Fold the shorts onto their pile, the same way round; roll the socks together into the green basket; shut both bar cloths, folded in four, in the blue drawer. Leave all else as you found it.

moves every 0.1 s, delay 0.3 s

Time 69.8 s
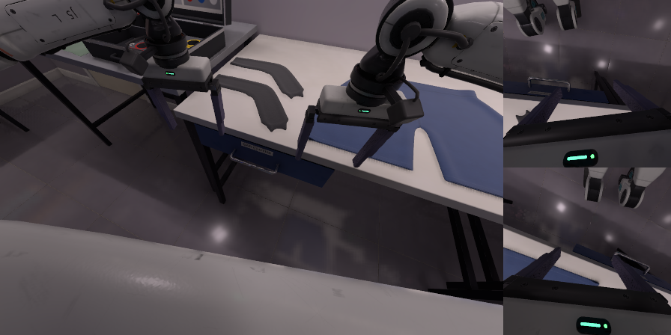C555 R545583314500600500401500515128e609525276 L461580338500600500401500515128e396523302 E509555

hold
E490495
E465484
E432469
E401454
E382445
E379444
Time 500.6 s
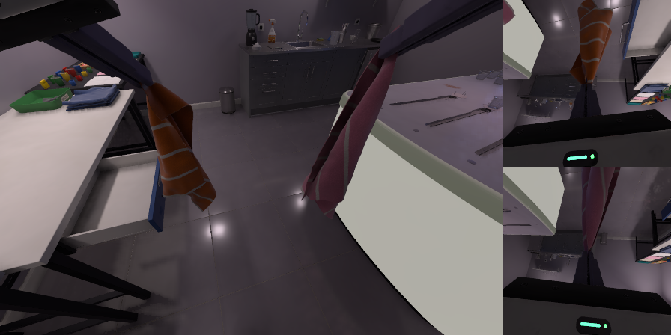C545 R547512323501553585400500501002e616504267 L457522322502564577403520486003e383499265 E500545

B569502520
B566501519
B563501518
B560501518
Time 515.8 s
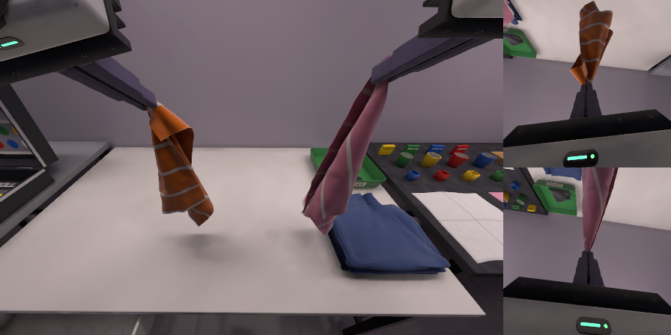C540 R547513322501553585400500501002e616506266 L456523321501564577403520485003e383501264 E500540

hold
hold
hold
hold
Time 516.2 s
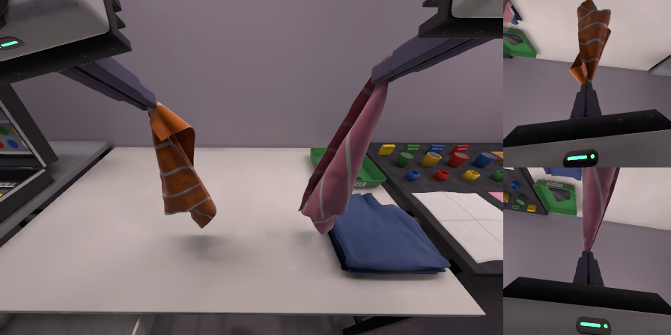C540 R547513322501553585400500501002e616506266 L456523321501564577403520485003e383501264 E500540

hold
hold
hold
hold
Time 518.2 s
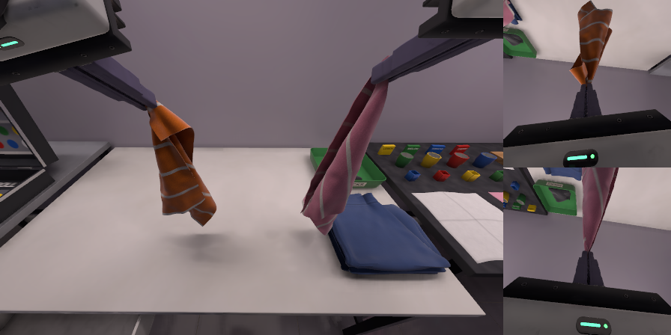C540 R547513322501553585400500501002e616506266 L456523321501564577403520485003e383500264 E500540

hold
hold
hold
hold
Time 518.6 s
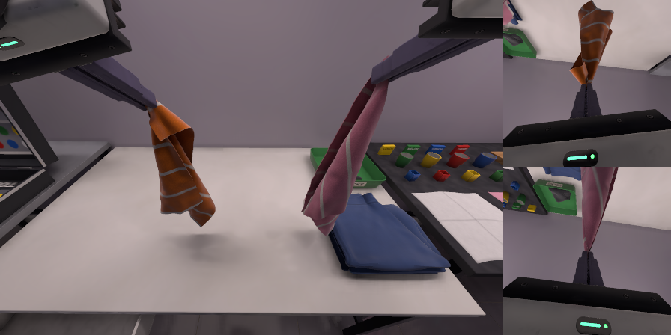C540 R547513322501553585400500501002e616506266 L456523321501564577403520485003e383500264 E500540

hold
hold
hold
hold
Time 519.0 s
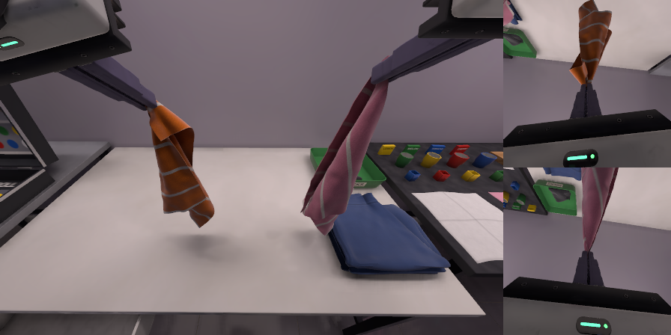C540 R547513322501553585400500501002e616506266 L456523321501564577403520485003e383500264 E500540

hold
hold
hold
hold
hold
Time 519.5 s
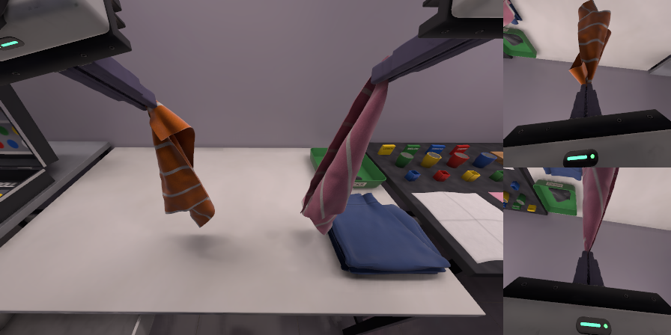C540 R547513322501553585400500501002e616506266 L456523321501564577403520485003e383500264 E500540

hold
hold
hold
hold
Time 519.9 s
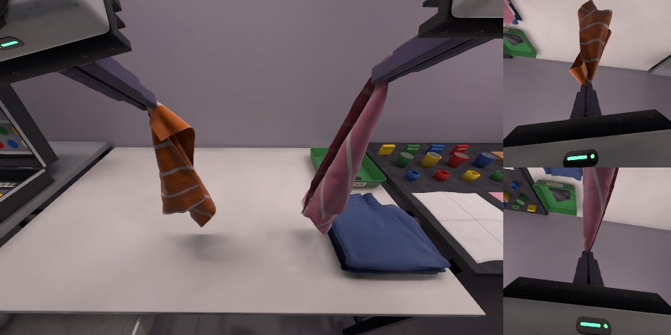C540 R547513322501553585400500501002e616506266 L456523321501564577403520485003e383500264 E500540

hold
hold
hold
hold
R498500501500501502500 L491504501499498501500
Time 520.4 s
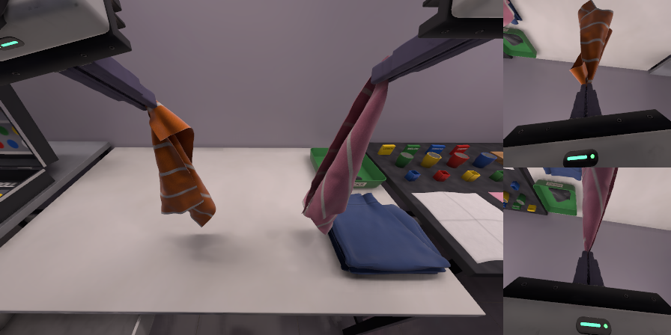C540 R547513322501553585400500501002e616506266 L456523321501564577403520485003e383500264 E500540

R496501502499503504500e498495499 L483508501497497503500
R495502503499504505500e497492498 L479510501497497503500
R495501503500504506500e497494499 L479511501497497503500
R495501503499504506500e497496501 L479511502497496503500
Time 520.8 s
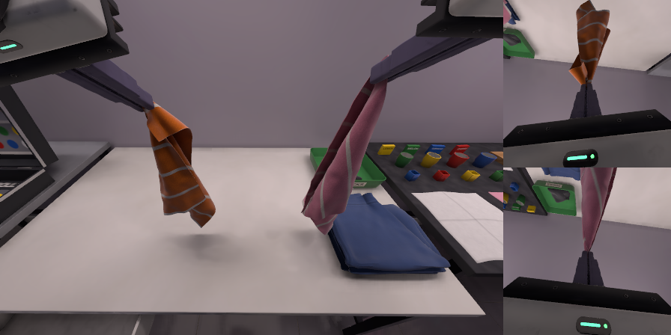C540 R546514322501553585400498503002e616505267 L454524321499565576403518483003e383501264 E500540

R496501503499503505500 L480511502496496503500
R495501503499503505500 L479511502496496503500
R495501503499504506500 L479512501497496504500
R495501503500504506500 L479513501497496504500
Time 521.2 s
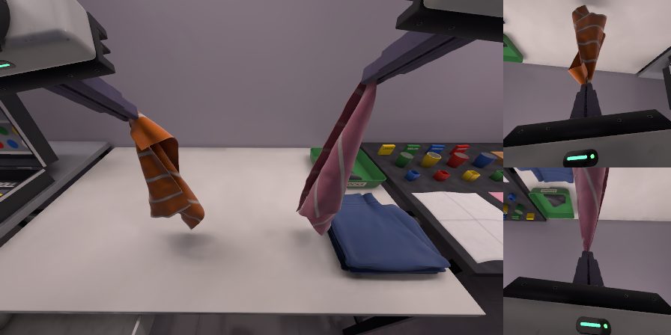C540 R544514324502555584401489509002e614502267 L444530322492569572404512477003e379505261 E500540

R495501503500504506500 L480513501496496504500
R495502503499504506500 L480513501496496504500
R495502503499504506500 L479514502497496503500
R495502503499504506500 L479516501497496503500
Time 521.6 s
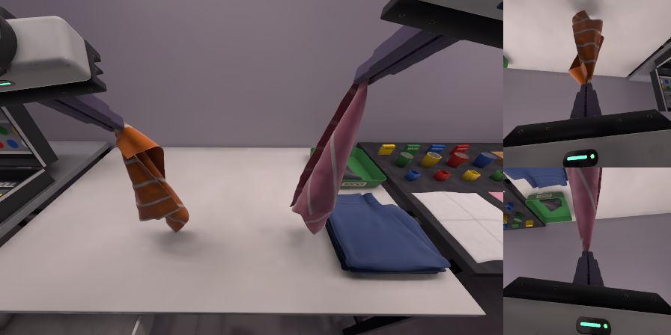C540 R542515325502555583403481515002e612502268 L436535322485572568404507471003e376508260 E500540

R495501503499504506500 L479517501497497502500
R495501503499504507500 L480517501497497500500
R494501503499505507500 L479519502497497499500
R494502503499505507500 L479520502497498499500
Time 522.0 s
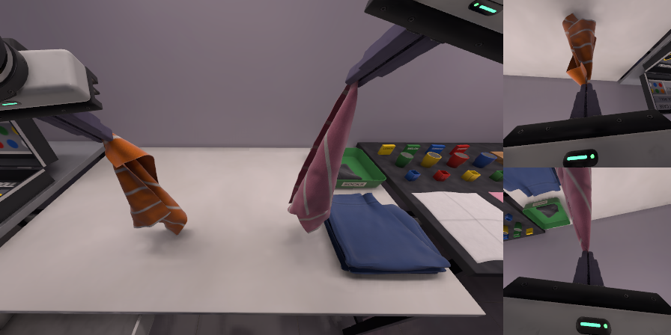C540 R540515326502557582406472521002e610501270 L426541323478574563406501466003e374512258 E500540

R494502503499505507500 L479521501497498499500
R495502503500505507500 L480521501497497499500e490512485
R495502503499505507500 L480522501498497499500
R494502502499504507500 L480523502498497499500
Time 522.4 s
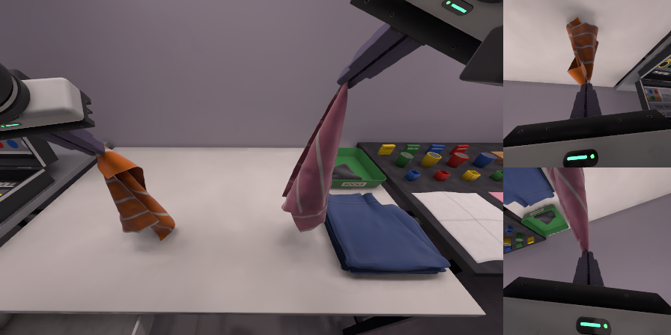C540 R537516327501559581412463528002e608501272 L417550324477578559407500463003e369519253 E500540

R494502502499505507500 L479525501497497499500
R494502503499505508500 L480525501497497499500
R494502503499505508500 L480526501497497499500
R494502503499505508500 L479526502497497498500
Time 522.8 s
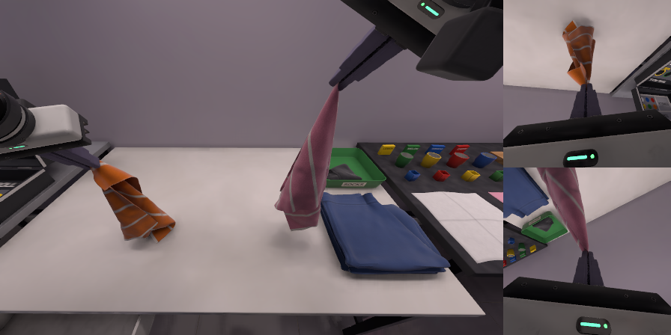C540 R535517329501560580418454535002e606501274 L408560324475580554409500459003e366525247 E500540

R494502503499505508500 L479525502497498498500
R494502503499506507500 L479525501497497499500
R495502502499506507500 L479525500497497499500
R495503502499506507500e496493498 L479525501497497499500
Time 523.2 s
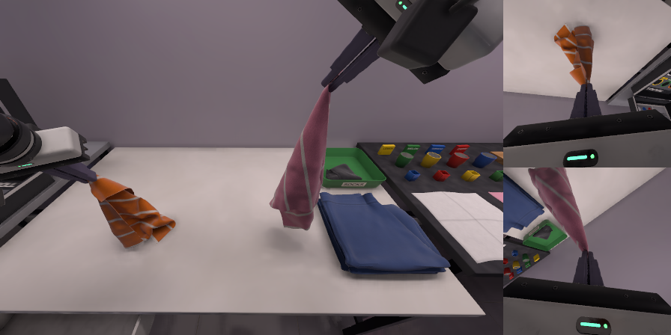C540 R532518330500561579428445542002e604501276 L399572325475583549411501455003e363531241 E500540

R495502502499506507500e496489495 L479525501498497499500
R494501502499506507500e495492498 L478524501498497499500
R494502503498506507500 L478523501498498499500
R495503503498506507500 L478522501499498499500
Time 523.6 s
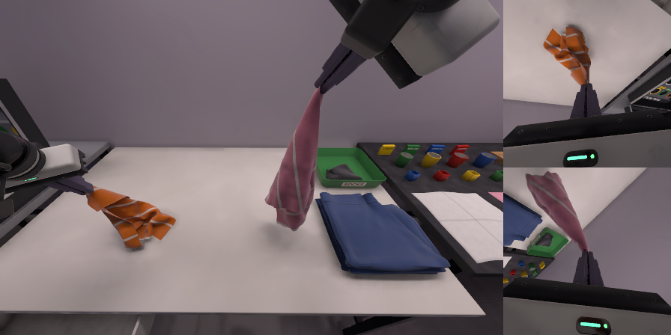C540 R530519331501563578438439550002e602499277 L390583326475586544413500451003e362534236 E500540

R496503502499506507500 L479522500499497499500
R495502502499505506500 L479521500499497499500
R495502502499505506500 L479521501498498499500
R495503502499505506500 L479521501498498499500
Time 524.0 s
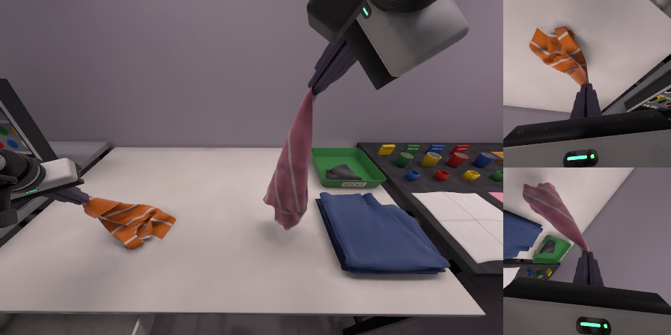C540 R527520332501565576452434557002e599497278 L379595326475588541415500447003e361537232 E500540

R496502502499505506500 L480520501499498499500
R496502502499505506500 L481520500499497499500
R495502501499505506500 L481519500499497499500
R495502502499505506500 L481519501499498499500
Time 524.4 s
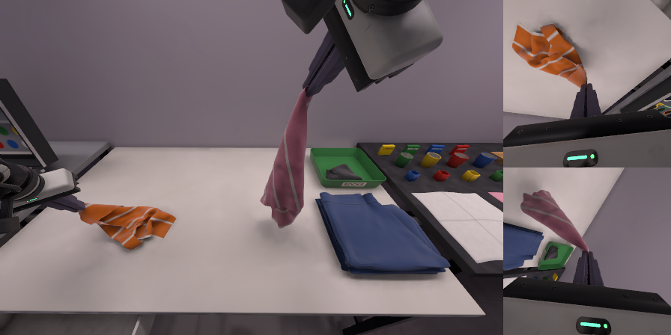C540 R526521333501566575461431561002e597497279 L371603326475589538417500445003e361538231 E500540

R496502502499505506500 L481518501499498499500
R497502501499505506500 L482517500499498499500
R496502501499505505500 L482517500499498500500
R496502501499505505500 L483517500499498500500
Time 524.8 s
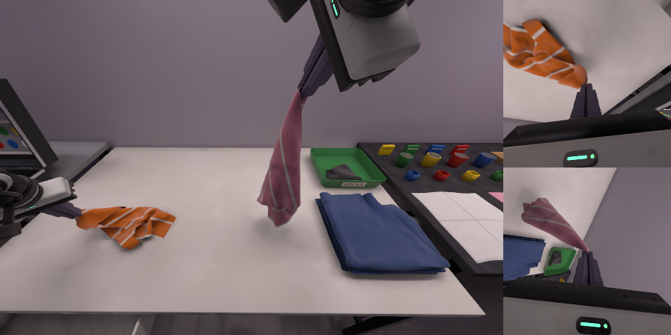C540 R523522334501568574474429566002e595498281 L361613327475590535419500442003e361539231 E500540

R496502501499504505500 L483516501499498499500
R497502501499504505500 L483516501499498499500
R497502501499504505500 L483516500499498499500
R497502501499504505500 L484516500499498499500
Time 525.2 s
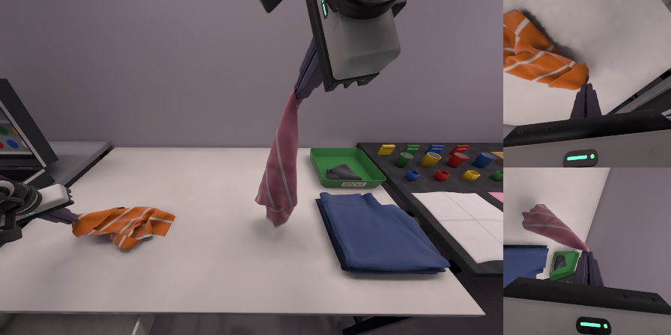C540 R522523334501569572485429568002e593498282 L353620327476591532421500439003e362539233 E500540

R497501501499504505500 L484515500499498500500
R497501501499504505500 L484514500499498500500
R497502501499504504500 L485513500499499500500
L491508500
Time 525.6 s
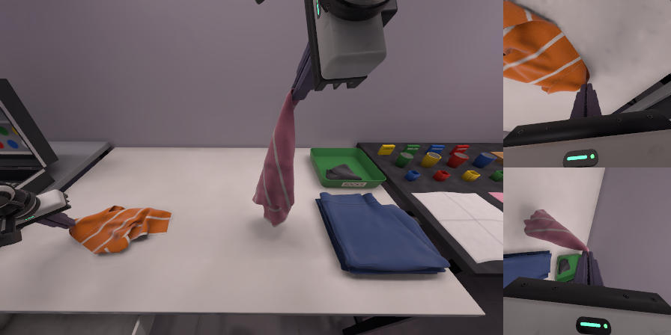C540 R521524335500570571493429570002e592498282 L347626327476592530422500437003e362540235 E500540

R499500500500501501500 L497503500
R500500500
hold
hold
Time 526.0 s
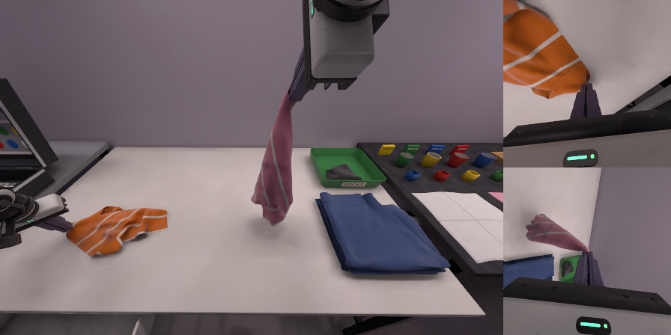C540 R520525335500571571500429571002e591498283 L342631327476593529423500436003e362540238 E500540

hold
hold
hold
hold
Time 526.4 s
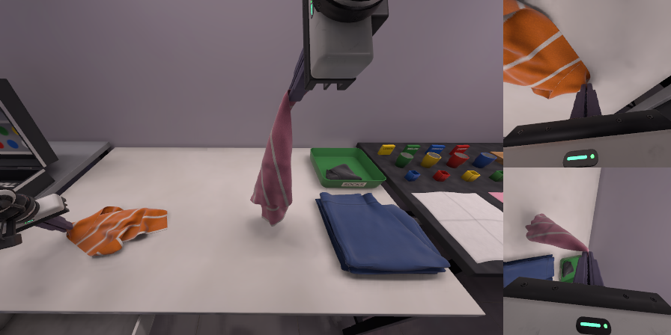C540 R519525335500571571500429571002e591498283 L342631327476593529423500436003e362540238 E500540

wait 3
L500500500500500499540
L500500500500500499540
L500500500500500500540
L500500500500500500540
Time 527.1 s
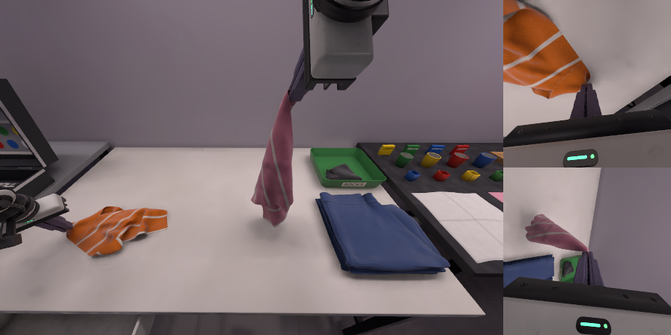C540 R519525335500571571500429571002e591498283 L342631327476593529423500436003e362540238 E500540

L500500500500500500527
hold
hold
hold
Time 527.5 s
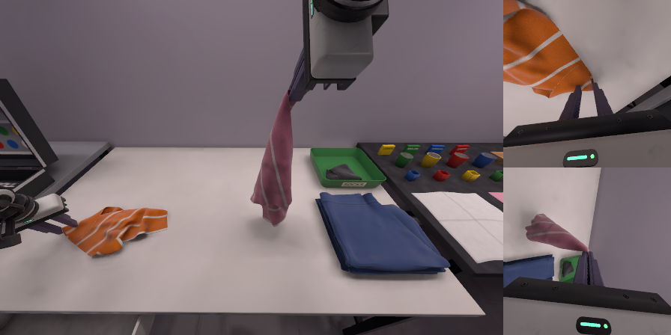C540 R519525335500571571500429571002e591498283 L342631327476593529423500436039e362540238 E500540

hold
hold
L501486496
L502473493
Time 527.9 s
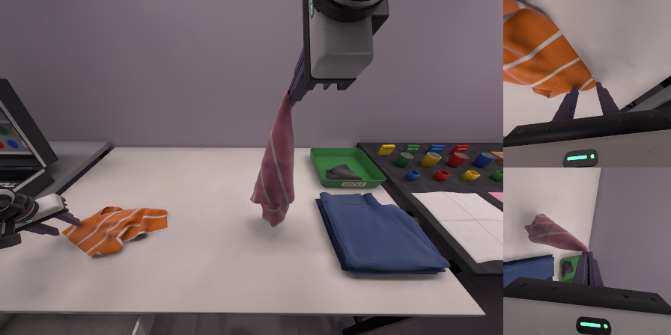C540 R519525335500571571500429571002e591498283 L342631327476593529423500436045e362540238 E500540

L503470492
L503475494499499500500
L504482498497497497500
L506487500496495494500
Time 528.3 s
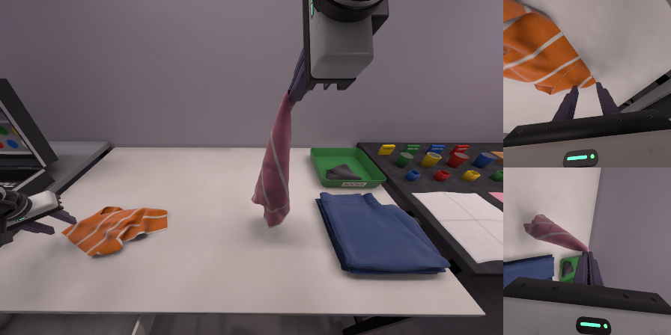C540 R519525335500571571500429571002e591498283 L343623325476593529423500436045e361539232 E500540

L507490500495494493500
L508490501495494493500
L510490501495494492500
L512490500495494492500
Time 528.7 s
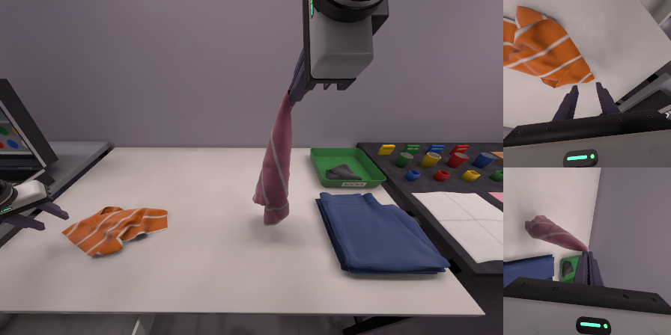C540 R519525335500571571500429571002e591498283 L344616324479595525426501433045e362539233 E500540

L514490501495493492500
L515491501494493492500
L517491501494493492500
L519492501495493492500
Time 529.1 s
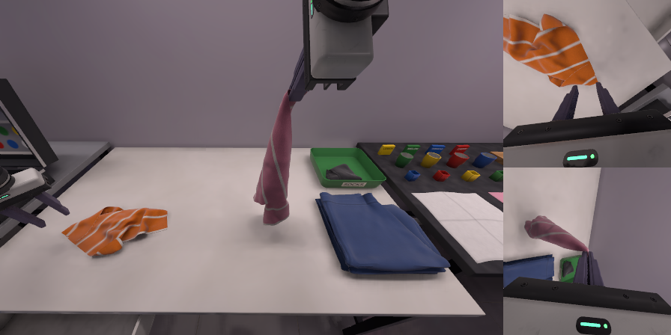C540 R519525335500571571500429571002e591498283 L350611324490598515434505425045e363538240 E500540

L520492500494493491500
L521493500494493491500
L524493501494492491500
L525494501494492490500
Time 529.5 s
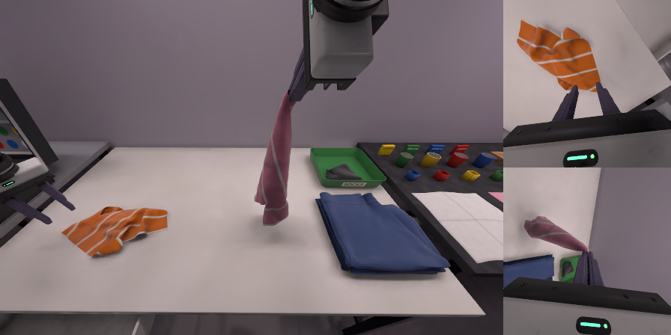C540 R519525335500571571500429571002e591498283 L356608324499600508442506419045e364537245 E500540

L526494501494492490500
L528495501494492490500e505497512
L529495502494492490500e505496512
L529495502493492490500
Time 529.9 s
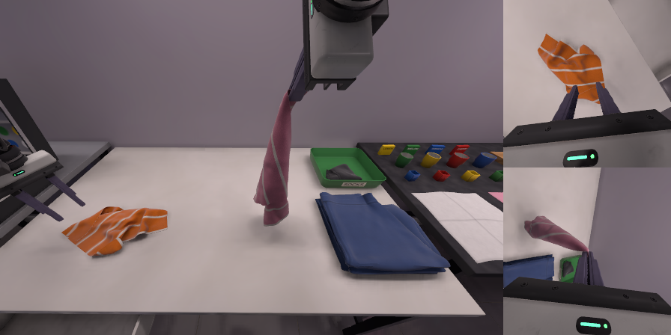C540 R519525335500571571500429571002e591498283 L368604325515599498454506411045e366536252 E500540

L530496501493492490500
L530497501494492490500
L530496501495493490500
L530496501497494489500
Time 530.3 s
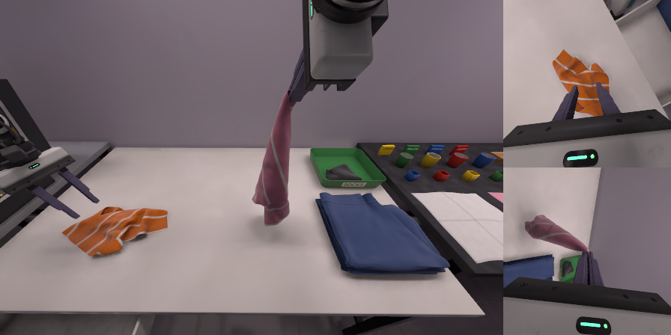C540 R519525335500571571500429571002e591498283 L379602326529595492465503406045e368535256 E500540

L531497501498495489500
L532497502498496489500
L535497502498496488500
L536497502499496488500
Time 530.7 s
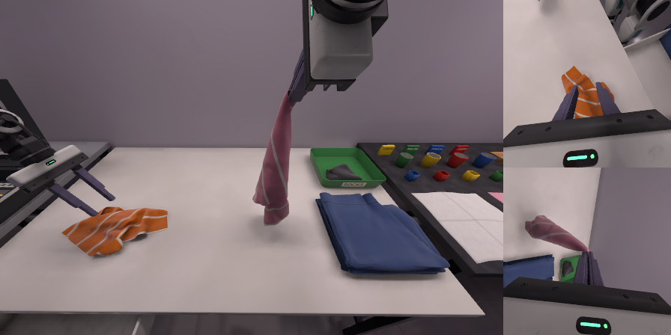C540 R519525335500571571500429571002e591498283 L393601326544589489475500403045e369537258 E500540

L535497502499496489500
L535497503499496490500
L537498503499497490500e501503503
L537498502499497490500e501502503
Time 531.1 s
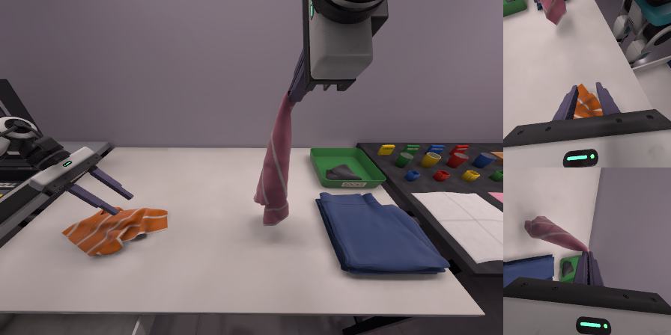C540 R519525335500571571500429571002e591498283 L410599327561579491482502402045e369540259 E500540

L537498502499496490500e500504500
L536498502499496490500e501505502
L536498502499497490500
L536498503499497491500
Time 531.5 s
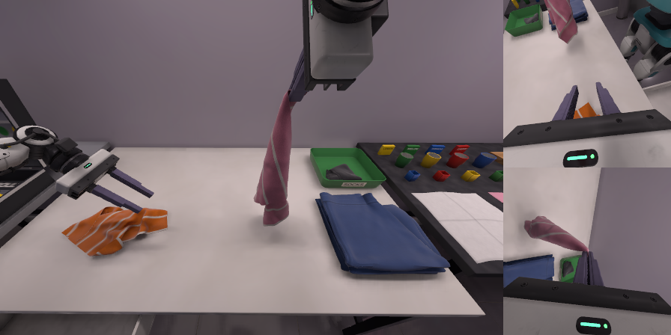C540 R519525335500571571500429571002e591499283 L426598328572569493488502401045e369541259 E500540

L536499503499497492500
L535499503499497491500
L535499502499497491500
L535500502499496492500
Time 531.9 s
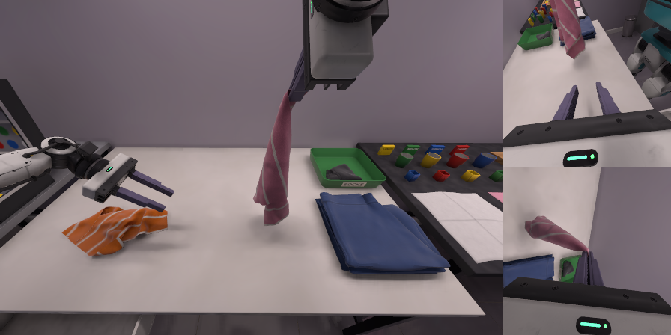C540 R519525335500571571500429571002e591498283 L442598329581558495493501400045e371544261 E500540

L535499502499496492500
L532499502499497493500
L519500502500499495500
L506500501
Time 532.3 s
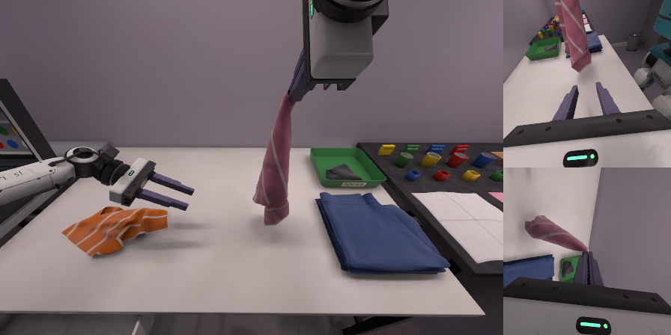C540 R519525335500571571500429571002e591498283 L458597330588547498498500400045e373548264 E500540

L500500500
hold
hold
hold
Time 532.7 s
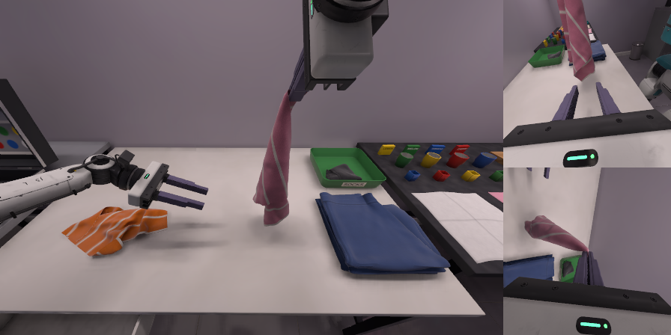C540 R519525335500571571500429571002e591498283 L465597331591542499499500400045e374550265 E500540

R500500500500498498500
R500500500500496495500
R500499500501495494500
R500499500501495495500
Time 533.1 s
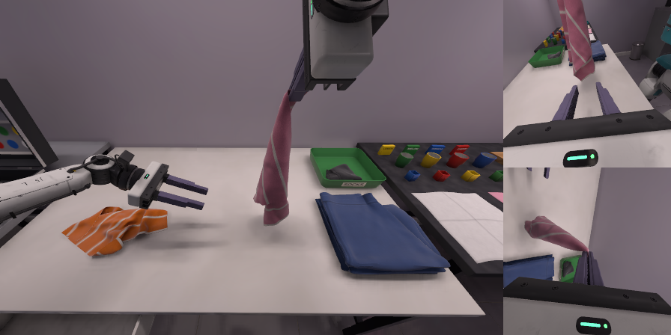C540 R519525335500571571498429571002e591498283 L465597331591542500500500400045e374550265 E500540

R500500501500495495500
R500500501500494494500
R500500500500494494500
R500500500500494494500
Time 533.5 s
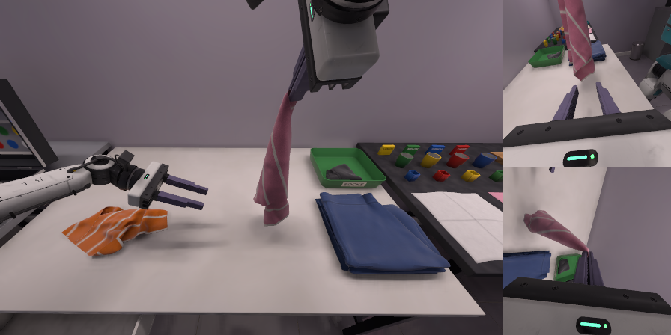C540 R520525336501570571487429570002e591498283 L464597331591542500500500400045e374550265 E500540

R500500500501494494500
R500500501501494494500
R500499501500494494500
R500499500500494494500
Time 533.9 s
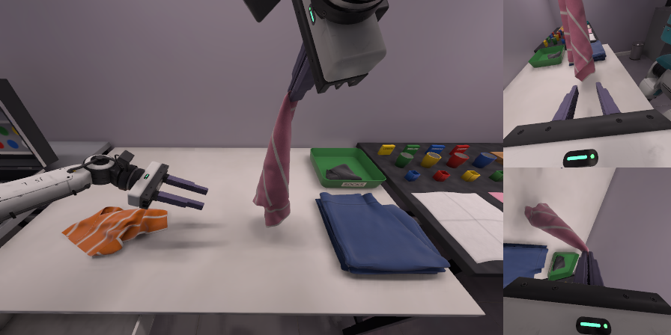C540 R519525336500570572474431568002e591498283 L464597331591542500500500400045e374550265 E500540

R500500500501494493500
R500500501501493493500
R500500501500493493500
R501500500500493492500
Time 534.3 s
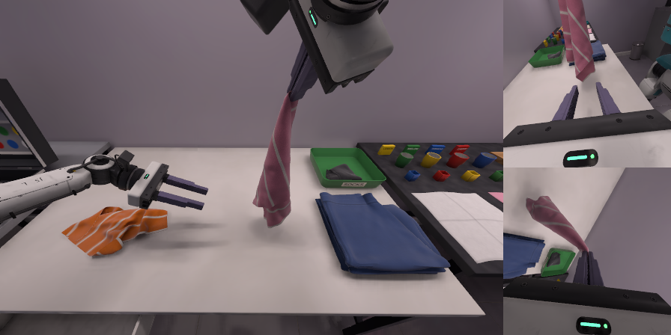C540 R519524336500569572463433565002e591498283 L464597331591542500500500400045e374550265 E500540

R500500500500493492500
R500500500500493492500
R500501501501493492500
R500501501501492492500
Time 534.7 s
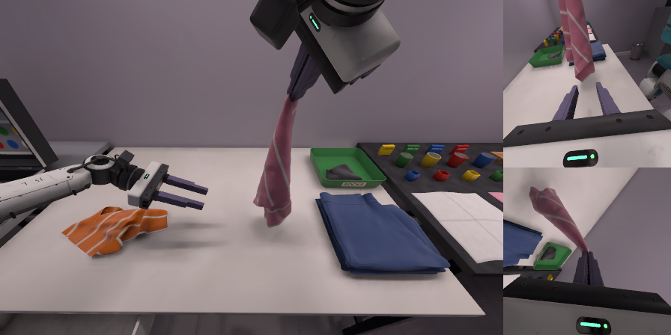C540 R520524336501569572449438559002e592498283 L464597331591542500500500400045e374550265 E500540

R500500501500492493500
R500500500500493493500
R500500500500493492500
R500500501499493491500
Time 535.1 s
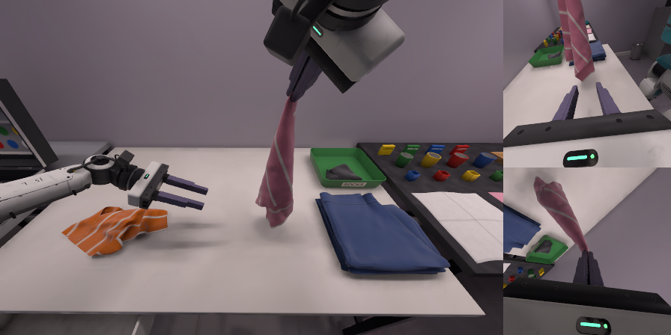C540 R520525336500568573434446551002e592498282 L464597331591542500500500400045e374550265 E500540

R500501501499494491500
R500501500499494491500
R500501500499494492500
R500501501499494492500
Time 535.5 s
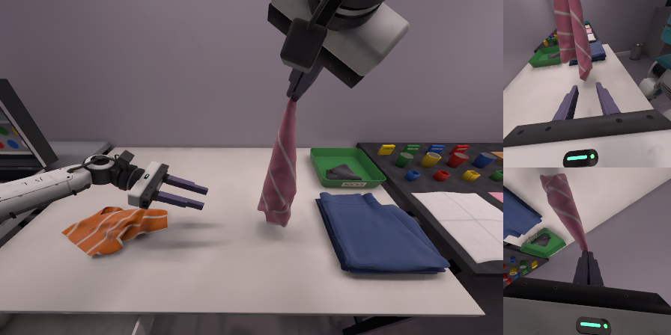C540 R520525337502569573422455544002e591497282 L464597331591542500500500400045e374550265 E500540

R500502501500494492500
R500502501500495492500
R500502500499495492500
R500502500499494492500
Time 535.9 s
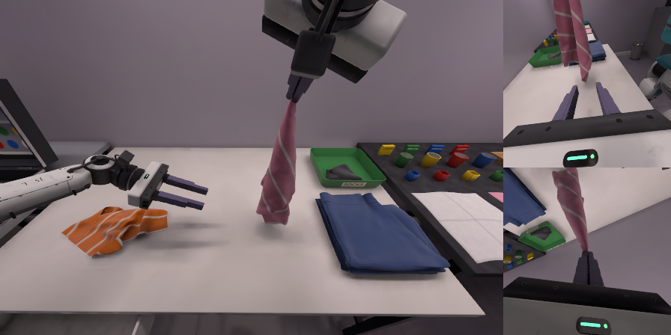C540 R520525337503569572414465538002e590496283 L464597331591542500500500400045e374550265 E500540

R500503501499494493500
R500503501499495493500
R500503501499496493500
R500503500500495493500
